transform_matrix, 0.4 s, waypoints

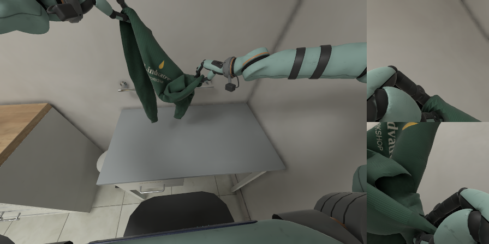R 524 -119 612, 36 35 -87, 61 61 50, 1, tips 14 33 103, 16 48 105, 3 46 105. L 525 93 812, 41 -65 -64, -64 30 -71, 0, tips 12 -31 105, 18 -41 105, 3 -38 105. Base. Head -6 49. Camera 85 -8 881, 64 -7 -77, -10 -99 0
right matrix: -0.705 0.612 0.359 0.524 0.709 0.611 0.351 -0.119 -0.004 0.502 -0.865 0.612; gripper: 0.001; thumb: 0.014 0.033 0.103; index: 0.016 0.048 0.105; middle: 0.003 0.046 0.105
left matrix: -0.656 -0.636 0.407 0.525 -0.696 0.300 -0.652 0.093 0.292 -0.711 -0.640 0.812; gripper: 0.000; thumb: 0.012 -0.031 0.105; index: 0.018 -0.041 0.105; middle: 0.003 -0.038 0.105
base: 0.000 0.000 0.000
head: -0.100 0.849

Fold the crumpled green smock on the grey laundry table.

right matrix: -0.705 0.612 0.359 0.524 0.709 0.611 0.351 -0.119 -0.004 0.502 -0.865 0.613; gripper: 0.067; thumb: 0.013 -0.002 0.104; index: 0.018 0.078 0.105; middle: 0.004 0.076 0.106
left matrix: -0.656 -0.636 0.407 0.524 -0.696 0.301 -0.652 0.093 0.292 -0.711 -0.640 0.812; thumb: 0.016 -0.062 0.089; index: 0.015 -0.021 0.094; middle: 0.004 -0.029 0.099
head: -0.098 0.849
